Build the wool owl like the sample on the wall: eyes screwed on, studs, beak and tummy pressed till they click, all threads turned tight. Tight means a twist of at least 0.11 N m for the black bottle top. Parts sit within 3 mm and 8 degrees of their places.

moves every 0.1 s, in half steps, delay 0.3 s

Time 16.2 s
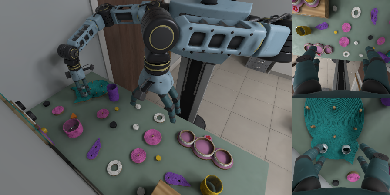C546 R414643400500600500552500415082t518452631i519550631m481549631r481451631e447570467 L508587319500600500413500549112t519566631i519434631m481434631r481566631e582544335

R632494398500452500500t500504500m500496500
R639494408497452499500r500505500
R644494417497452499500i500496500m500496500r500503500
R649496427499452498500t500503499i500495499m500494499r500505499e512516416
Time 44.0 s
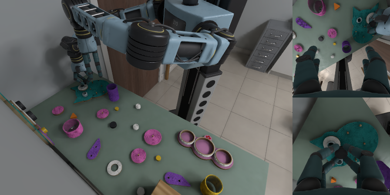C546 R413640414500600500597500522008t519488631i519512631m481513631r481487631e456579477 L445594382500600500468500595112t519566631i519434631m481434631r481566631e503546332

R490500503500364500500 L481540524500448500500t500495500i500505500m500505500r500495500
R490500503500364500500 L474554532500430500500t500495500i500504500m500504500r500495500
R490500503500364500500 L471562538499418503500t500496500i500504500m500504500r500496500
R490500503500366500500 L472568545499412503500t500496500i500504500m500504500r500496500
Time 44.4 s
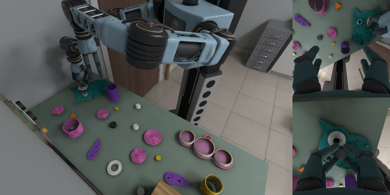C546 R411641414500600501553499585008t519488631i519512631m481513631r481487631e456578475 L444596383500600500459500591104t519560631i519440631m481440631r481560631e502546333

R492500502500364500500 L474570550499410503500t500496500i500504500m500504500r500496500
R492500502500364500500 L480570552501408502500t500496500i500504500m500504500r500496500
R492500502500364500500 L485570553501408502500t500496500i500504500m500504500r500496500
R492500502500364500500 L495570555501408502500t500496500i500504500m500504500r500496500
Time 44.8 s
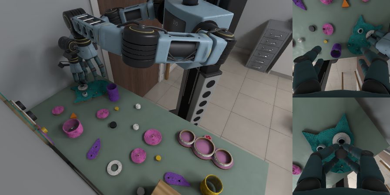C546 R409641414500600501477499597008t519488631i519512631m481513631r481487631e456577474 L439606389501600500424501565093t519554631i519445631m481445631r481555631e498550340

R491500500500366500500 L504570554500408500500t500496500i500504500m500504500r500496500
R491506500500374500500 L513570554500408500500t500495500i500504500m500504500r500496500
R492512502500388500500 L521570552500408500500t500495500i500504500m500504500r500496500
R496518502500424500500 L527570551501408502500t500495500i500504500m500504500r500496500
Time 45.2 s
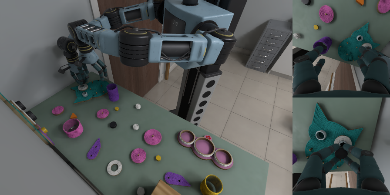C546 R407641415500600501410500544008t519488631i519512631m481513631r481487631e456576473 L436620399500600500401500511083t519549631i519450631m481450631r481550631e494557351

R500518500500460500500 L533568548499408503500t500495500i500504500m500504500r500496500
R502512499500486500500 L537568544501408502500t500495500i500504500m500504500r500495500
L539566538500412500500t500495500i500504500m500505500r500495500
L535562531500424500500t500495500i500505500r500495500
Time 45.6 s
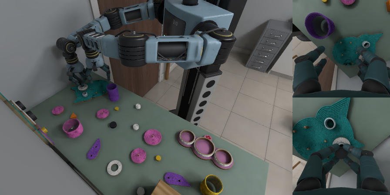C546 R405643415500600500400500490008t519488631i519512631m481513631r481487631e456576472 L438630407501600500406501465074t519543631i519454631m481454631r481546631e493561355

L528554523500440500500t500495500i500505500m500505500r500495500
L521542514500462500500t500495500i500505500m500505500r500495500
L513530507t500495500i500505500m500505500r500495500
L507518501t500495500i500505500m500505500r500495500
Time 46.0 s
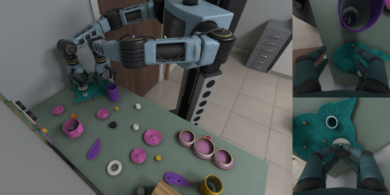C546 R405645415500600500401500484008t519488631i519512631m481513631r481487631e456577471 L444642414500600500435500424064t519538631i519458631m481458631r481541631e493565359

Lt500495500i500505500m500505500r500495500
L502502499t500495500i500505500m500505500r500495500
Lt500495500i500505500m500505500r500495500
Lt500495500i500505500m500505500r500495500
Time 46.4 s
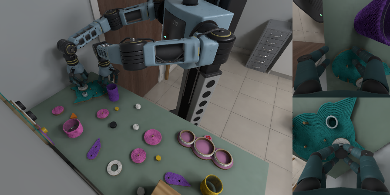C546 R405645415500600500401500484008t519488631i519512631m481513631r481487631e456577471 L446648416501600500449500414052t519532631i519463631m481463631r481536631e493568360

L502498499t500495500i500505500m500505500r500495500
Lt500494500i500505500m500505500r500495500
Lt500494500i500506500m500506500r500495500
Lt500494500i500506500m500506500r500494500
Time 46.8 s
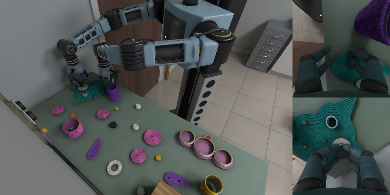C546 R405645415500600500401500484008t519488631i519512631m481513631r481487631e456577471 L446649416501600500449500414041t519526631i519469631m481469631r481531631e493569360

Ri500494498r500507497 Lt500494500i500506500m500506500r500494500
Lt500494500i500506500m500506500r500494500
Lt500494500i500506500m500506500r500494500
Lt500494500i500506500m500506500r500494500
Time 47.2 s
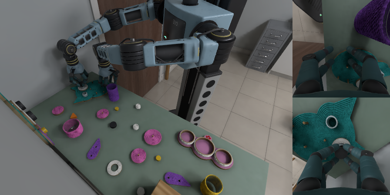C546 R405645415500600500401500484008t519488631i519512631m481513631r481487631e456577471 L446649416501600500449500414026t519518631i519475631m481475631r481524631e493569360

Lt500494500i500506500m500506500r500494500
Lt500494500i500506500m500506500r500494500
Lt500494500i500506500m500506500r500494500
Li500506500m500506500r500494500
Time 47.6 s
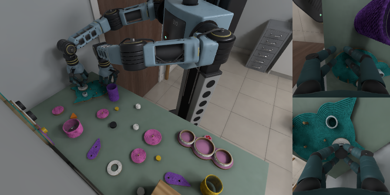C546 R405645415500600500401500484008t519488631i519513631m481513631r481487630e456577471 L446649416501600500449500414014t519512631i519481631m481481631r481518631e493569360

R504500498 Li500506500m500506500r500494500
R503502496 Li500506500m500506500r500494500
R503504496 Li500506500m500506500r500494500
R503504496 Lt500498498i500504498m500503498r500497498
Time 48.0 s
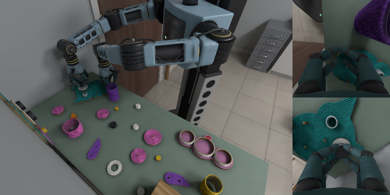C546 R405645415500600500401500484008t519488631i519513631m481513631r481487630e456577471 L446649416501600500449500414000t519504631i519489631m481489631r481511631e493569360

R504504498 Lt500497498i500506497m500504498r500496498
R504506498
R504508498 Lt500496499i500506498m500505498r500495498
R504510498 Li500506498
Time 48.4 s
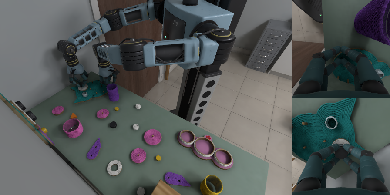C546 R405645414500600500401500484008t519488631i519513631m481513631r481487630e456577471 L446649416501600500449500414000t519505632i519492632m481493632r481507632e493569360

R503508501
R503506501
Lt500497498i500506497
Li500505497
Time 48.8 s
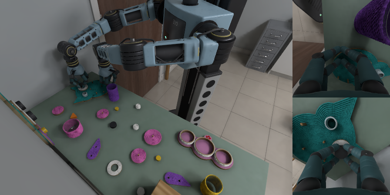C546 R405647414500600500401500484008t519488631i519513631m481513631r481487630e456578470 L446649416501600500449500414000t519504631i519492632m481493631r481506631e493569360

hold
hold
R502498499500518500500 L502506499t500498499i500505498r500496498
R502498499500542500500 L502514499501500502500
R504498498500580500500 L502518499m500504498
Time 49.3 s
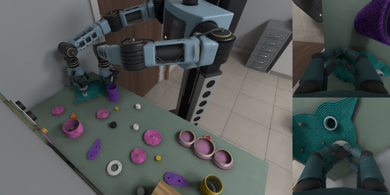C546 R405648414500600500401500484008t519488631i519513631m481513631r481487630e456578470 L446648416500600500449500414000t519504631i519492631m481493631r481506631e493569360

R504498500500612500500 L502516499
R504498500500634500500 L502510499
R503500501500644500500 L502506499
R502500499500646500500 Li500504498
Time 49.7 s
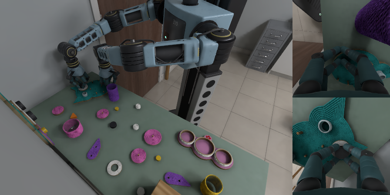C546 R405648414500600500401500512008t519488631i519513631m481513631r481487630e456578470 L446651416500600500449500414000t519505631i519492631m481493631r481506631e493570361

R502500499501646502500
R504500498501646502500 Lr500497499
R503500501500646500500 L501506497m500503499
R503500501500646500500
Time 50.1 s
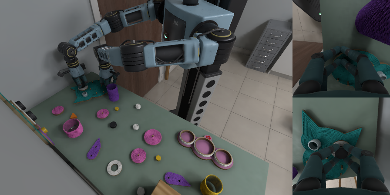C546 R405648414500600500450500587008t519488631i519513631m481513631r481487630e456579469 L446651416499600500449500414000t519505631i519492631m481493630r481506630e493570361

R503500501500646500500 Lt500498499
R504500498500646500500
R504500498500646500500
R504500498500646500500 Lm500503499r500498499
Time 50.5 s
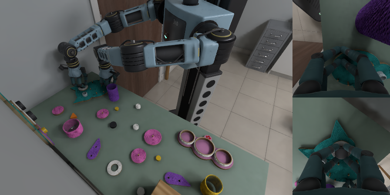C546 R405648414500600500531500595008t519488631i519513631m481513631r481487630e457580469 L446651416499600500449500414000t519505631i519492631m481493630r481506630e493570361

R503500501500646500500
R503500501500646500500
R503500501500646500500
R502500499500646500500
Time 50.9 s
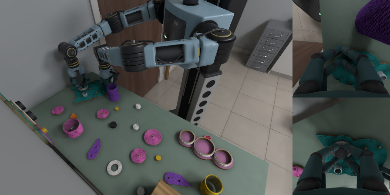C546 R405648414500600500587500549008t519488631i519512631m481513631r481487630e457580469 L446651416499600500449500414000t519505631i519492631m481493630r481506630e493570361

R502500499500646500500 Lm500502499
R504500498500646500500
R504500498500646500500 Lt500499499
R502500499500646500500 Lr500499499
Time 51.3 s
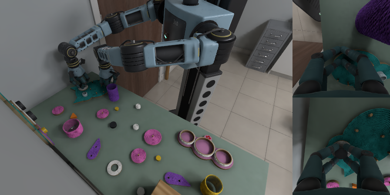C546 R405648414500600500595500468008t519488631i519512631m481513631r481487630e457581470 L446651416499600500449500414000t519505631i519492631m481493630r481506630e493570361

R503500501500646500500
R503500501500646500500 Lt500498499
R503500501500638500500
R502500499500598500500
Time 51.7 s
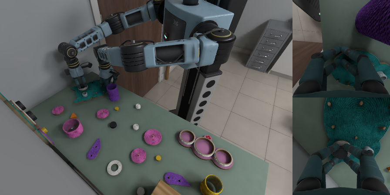C546 R405648414500600500539500408008t519488631i519512631m481513631r481487630e457582469 L446651416499600500449500414000t519505630i519492631m481493629r481506629e493570361

R504498498500554500500
hold
hold
hold
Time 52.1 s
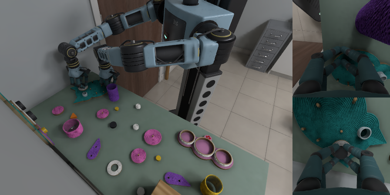C546 R405648414500600500467500406008t519488631i519512631m481513631r481487630e458583469 L446651416500600500449500414000t519505630i519492630m481493629r481506629e493570361

R503498501
Rt500502499i500497499m500497499r500503499 L504504498
Rt500499500i500499500m500501500r500499500 Lr500499500
R503496501500488500500t500498500i500502500m500502500r500498500 Lm500501500
R503496501500470500500t500496500i500504500m500504500r500496500
R503498501500440500500t500493500i500507500m500507500r500493500
R502498499500406500500t499492500i500508499m500507500r500493500
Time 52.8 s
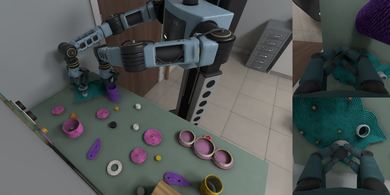C546 R405648414500600500465500406009t519488631i519513631m481514631r481487630e458583469 L446651416499600500449500414000t519505630i519492630m481493629r481506629e493570361

R502498499500380500500t499495500i500505499r500496500
R502498499500366500500i500502500m500501500
R502500499500362500500
R503500501501360502500
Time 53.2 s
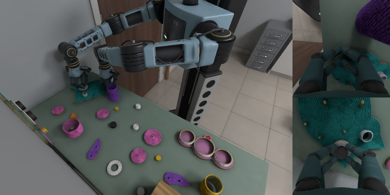C546 R405648414500600500493500400022t519481631i519519631m481520631r481481631e457583470 L446651416499600500449500414000t519505630i519492630m481493629r481506629e493570361

R502498499501360502500
R502498499500360500500
R502498499502362499500
R502498499500362500500
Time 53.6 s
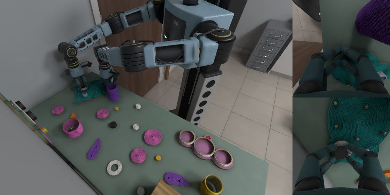C546 R405648414500600500565500424026t518479631i519521631m481521631r481479631e457582469 L446651416499600500449500414000t519505630i519492630m481493629r481506629e493570361

R503498501500360500500
R503500501500360500500
R503500501500360500500
R502498499500362500500
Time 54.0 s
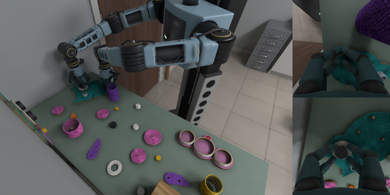C546 R405648414500600500600500494026t518479631i519521631m481521631r481479631e457581469 L446651416499600500449500414000t519505630i519492630m481493629r481506629e493570361

R502498499500360500500
R502498499500360500500
R502498499500360500500
R502498499500360500500
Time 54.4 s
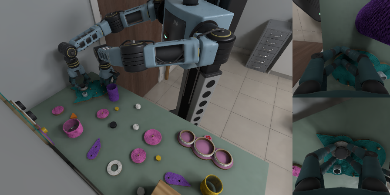C546 R405648414500600500566500575026t518479631i519521631m481521631r481479631e457580469 L446651416499600500449500414000t519505630i519492630m481493629r481506629e493570361

R503500501500362500500
R503500501500360500500
R503500501500360500500
R502498499500360500500
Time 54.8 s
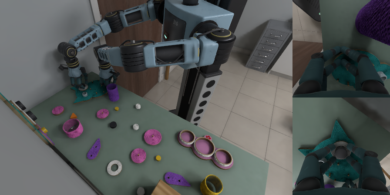C546 R405648414500600500501500600026t518479631i519521631m481521631r481479631e456579469 L446651416499600500449500414000t519505630i519492630m481493629r481506629e493570361

R502498499500362500500
R502498499500362500500
R502498499500360500500
R502498499502360499500 Lr500499500
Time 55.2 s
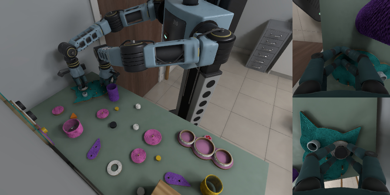C546 R405648414500600500428500570026t518479631i519521631m481521631r481479631e456579470 L446651416499600500449500414000t519505630i519492630m481493629r481506629e493570361

R503498501502374499500t500504500i500495500m500496500r500504500
R504498500502398499500
R504500500499432498500t500504500i500495500m500496500
R502500499499464498500t500504500i500495500m500496500r500504500 Lm500501500r500499500
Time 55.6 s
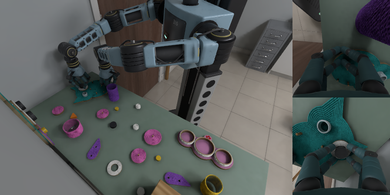C546 R405648414500600500400500497026t518479631i519521631m481521631r481479631e456578470 L446651416499600500449500414000t519505630i519492630m481493629r481506629e493570361

Rt500504500i500495500m500496500r500504500 Lm500501500r500499500
Rt500504500i500494499m500496500 Lm500500499r500499500
R503498501501510502500t500499500i500500499m500496500r500504500 Lm500500499r500499500
R503498501501528502500t500501500i500497499m500498500r500502500 Lm500501500r500500499
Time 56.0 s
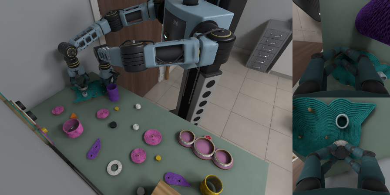C546 R405648414500600500413500450015t518484631i519515631m481516631r481484631e456578469 L446651416499600500449500414000t519505630i519492630m481493629r481506629e493570361

R503500501501560502500t500505498i500492497m500493497r500506498 Lm500501500r500501500
R502500499500596500500t500505498i500494498m500496498r500503498
R504500498500624500500t500504499 Lr500500501
R504498498500636500500i500495498m500496498r500503498
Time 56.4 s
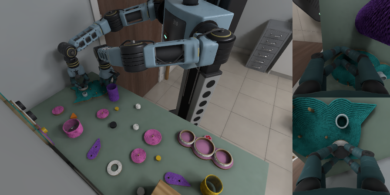C546 R405648414500600500409500458014t518484631i519514631m481514631r481486631e456578469 L446651416499600500449500414000t519505630i519492630m481493629r481506629e493570361

R504498500500640500500t500503499i500494498m500495498r500505498 Lr500499500
R503498501501642502500t500504499i500493498m500494498
R503498501501642502500
R502498499501642502500
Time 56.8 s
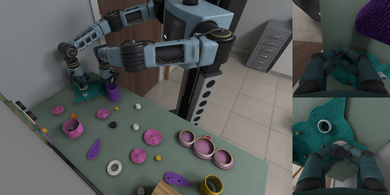C546 R405648414500600501401500515010t518486631i519513631m481514631r481486630e456578469 L446651416499600500449500414000t519505630i519492630m481493629r481506629e493570361

R502498499501642502500
R502498499501642502500
R502498499500644500500
R503498501498644501500
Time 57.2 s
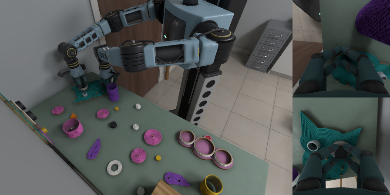C546 R405648414500600501452500588009t519486631i519512631m481513630r481487630e456579469 L446651416499600500449500414000t519505630i519492630m481493629r481506629e493570361

R503498501500642500500
R503498501501642502500
R504498498501642502500 Lm500501500
R504498498501642502500
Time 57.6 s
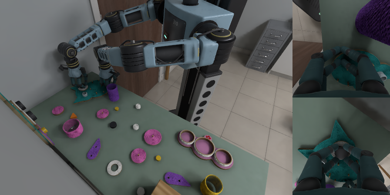C546 R405648414500600500532500595009t519487631i519512631m481513631r481487630e457579470 L446651416499600500449500414000t519505630i519492630m481493629r481506629e493570361

R502498499500642500500
R502498499500642500500
R502498499500642500500
R502498499500642500500 Lr500499500
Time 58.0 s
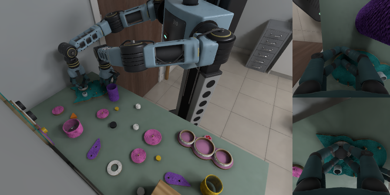C546 R405648414500600500591500542009t519487631i519512631m481513630r481487630e457580470 L446651416499600500449500414000t519505630i519492630m481493629r481506629e493570361

R503498501500642500500
R503498501500644500500
R503498501501634502500
R502498499501616502500
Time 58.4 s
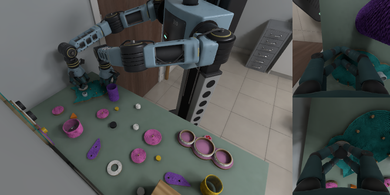C546 R405649414500600500596500471009t519487631i519512631m481513631r481487630e457581469 L446651416499600500449500414000t519505630i519492630m481493629r481506629e493570361

R502498499500598500500 Lm500502500
R504498498500588500500t500502499i500497499m500497499r500502500 Lr500498500
R502498499500570500500t500503499m500496499e506512494
R504498498500544500500t500504498m500495498r500502500
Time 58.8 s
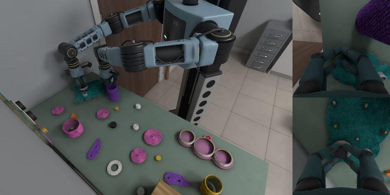C546 R405649415500600501548501412009t519486631i519512631m481513630r481487630e457581469 L446651416499600500449500414000t519505630i519492630m481493629r481506629e493570361

R502498499i500495498m500494498r500506498
hold
Rr500505498
hold
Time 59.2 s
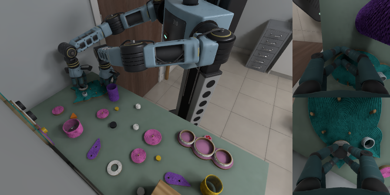C546 R405649414500600500508500400009t519486631i519511631m481513631r481487631e458583469 L446651416499600500449500414000t519505630i519492630m481493629r481506629e493570361

hold
hold
hold
R504496498
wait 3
Rt500502499i500496498m500496498r500503498
R504496498t500501500i500499500m500499500r500501500
Rt500499500i500501500m500501500r500499500
Rt500497500i500504500m500504500r500497500 L502502499
R503496501t500495500i500506500m500505500r500495500 L502486499
R503496501t500494500i500510500m500507500r500494500 L502466499
Rt500494500i500510500m500505500r500494500 L504432498
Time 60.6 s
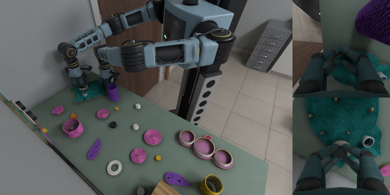C546 R405648414500600500506500400010t519485631i519511631m481514631r481486631e458583469 L446651416499600500449500414000t519505630i519492630m481493629r481506629e493570361

R504496500t500498500i500505500r500497500 L505402493i500503499m500502500r500498500
R504486500 L508376473t500507501i500495500m500494501r500506501e503426462
R506474503i500499500 L513368448t500522501i500481501m500480502r500520502
R526466518500498500500 L523392406t500527501i500472501m500471501r500529501
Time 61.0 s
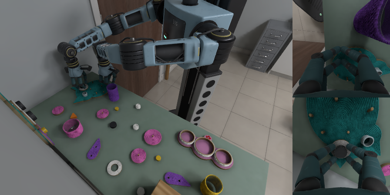C546 R405648414501600500506500400027t519478631i519521631m481520631r481479631e458583469 L446643416500600500449500414000t519505630i519492630m481493630r481507630e493565358

R551466541500496500500t500499500i500501500m500501500r500499500 L532426372t500525500i500475501r500526501
R585474566500492500500 L541462347i500485499r500516499
R607482586500490500500 L548484339
R621488599500490500500 L555496339t500502500r500502500
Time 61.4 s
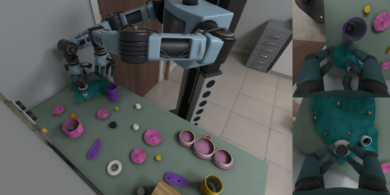C546 R407644416500600500506500400026t519479631i519521631m481521631r481479631e457582472 L448625406499600500449500414037t519527632i519474632m481473632r481526632e494555350

R625490603502488499500 L562500340
R628490604501488497500 L567500342t500499500
R623492600501488497500 L572500342m500501500r500499500
R611492588501490497500 L578502345i500501500
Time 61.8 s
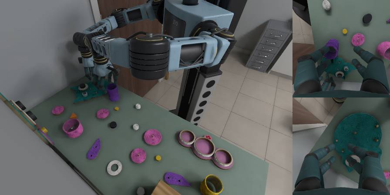C546 R423641429499600500511500401028t519478631i519522631m481521631r481478631e460583494 L455622380499600501449500414057t519537631i519464631m481463631r481537631e505551327

R592494575503492496500 L585502348e630510417
R569496556503494496500 L591504352e638512431
R548496540e527478538 L595508354
R529498521501498497500e515488519 L600514361
